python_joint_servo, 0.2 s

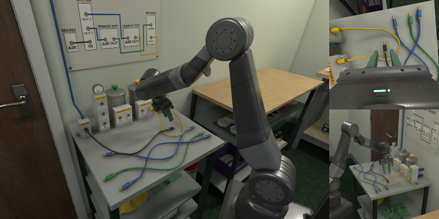R joints 6 35 85 -24 73 124, 511 -194 925, -21 -36 -91, -87 50 0, 34. Torso joints 367. Camera 178 518 1398, 39 -78 -48, -88 -46 4
arm.servo_j([0.106, 0.613, 1.478, -0.415, 1.266, 2.159])
arm.gripper.move(0.034)
torso.move(0.367)

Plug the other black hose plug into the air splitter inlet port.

arm.servo_j([0.120, 0.638, 1.486, -0.406, 1.255, 2.238])
